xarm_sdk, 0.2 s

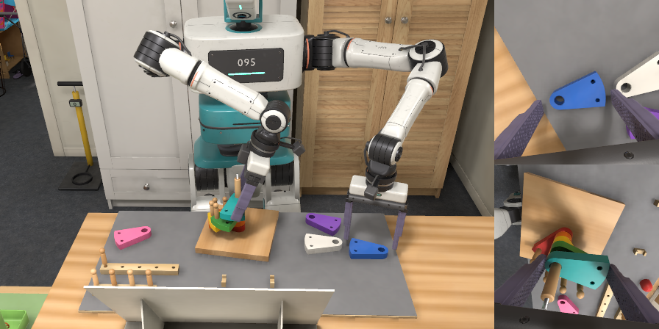R 424 -47 937, -5 -34 -94, 99 -13 0, 96. L 498 279 857, 0 0 -100, -40 -92 0, 108. Base. Camera 1426 -102 1681, -84 7 -53, 9 100 -1
right.set_servo_cartesian([424.4, -47.3, 936.7, -179.9, 20.2, 82.3])
right.set_gripper_position(636)
left.set_servo_cartesian([498.5, 279.1, 856.6, 180.0, 0.1, -23.7])
left.set_gripper_position(716)
base.move(0.0, 0.0, 0.0)

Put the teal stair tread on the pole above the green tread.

right.set_servo_cartesian([425.0, -47.7, 923.7, -177.6, 19.7, 83.0])
right.set_gripper_position(571)
left.set_servo_cartesian([498.2, 279.0, 856.7, 180.0, 0.1, -23.7])
base.move(0.1, 0.0, 0.0)
